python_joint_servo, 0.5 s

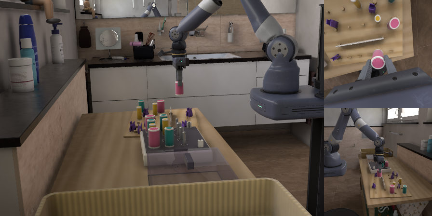R joints 33 40 88 0 51 -32, 446 -248 949, 0 0 -100, 0 -100 0, 37. Torso joints 555. Base. Camera 703 1532 1256, -9 -97 -23, -99 10 -3
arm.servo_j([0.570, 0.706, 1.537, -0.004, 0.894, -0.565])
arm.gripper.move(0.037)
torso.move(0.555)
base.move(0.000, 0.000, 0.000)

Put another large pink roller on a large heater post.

arm.servo_j([0.296, 0.626, 1.618, 0.000, 0.895, -0.293])
arm.gripper.move(0.031)
